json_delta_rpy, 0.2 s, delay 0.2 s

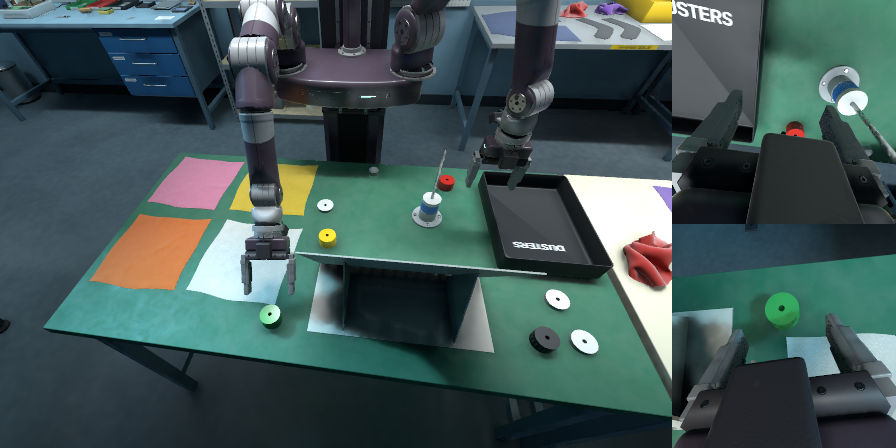R 661 -117 866, 70 9 -71, 12 -99 0, 94. L 347 403 969, 0 0 -100, 0 -100 0, 94. Base. Camera 981 114 1503, -64 -12 -76, -14 99 -4

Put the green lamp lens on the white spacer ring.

{"right": {"position": {"x": 4.2, "y": 1.0, "z": -1.4}}}
